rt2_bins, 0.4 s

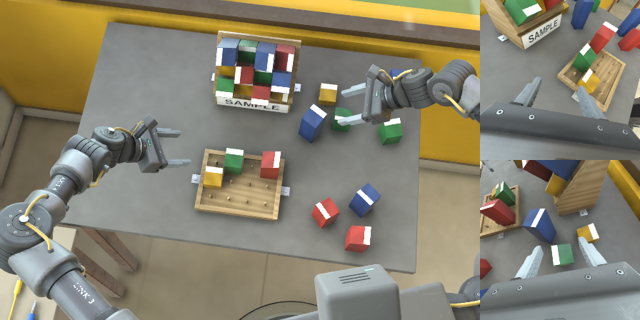R 628 -243 94, 28 65 -71, 92 -40 0, 70. L 618 182 83, 9 -76 -65, -99 -12 0, 70. Base. Camera 60 156 1366, 36 -8 -93, -23 -97 0

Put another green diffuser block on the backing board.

0 128 129 128 128 128 128 92 178 175 119 114 125 212 92 128 128 128
